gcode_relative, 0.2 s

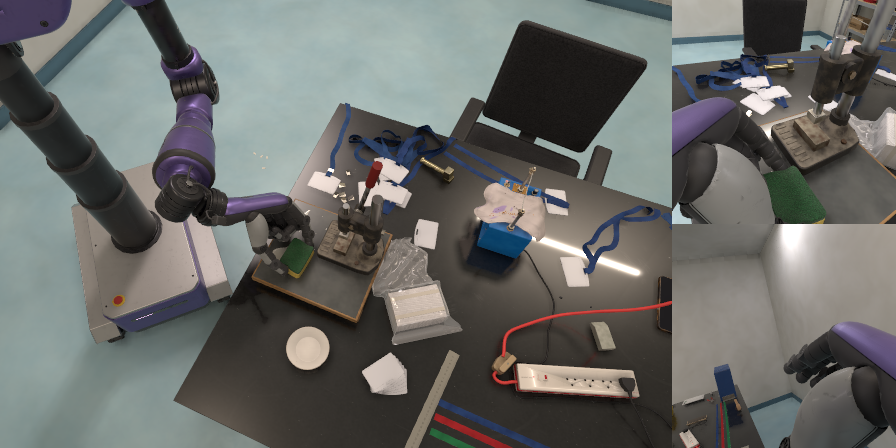R 633 -16 494, 24 84 -48, 90 -1 43, 168, tips 26 -19 216, 37 182 218, 7 183 219, -22 184 213, -49 181 180. L 605 524 85, 60 26 -76, 50 -86 10, 51, tips 26 -26 218, 26 -131 220, 11 -76 127, -17 -70 114, -37 -69 103. Camera 1115 429 1169, -45 18 -88, 38 93 0

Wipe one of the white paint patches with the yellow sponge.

T2 G91 G1 X23.3 Y-22.7 Z0.3 A0.0 B0.0 C0.0 S35.7
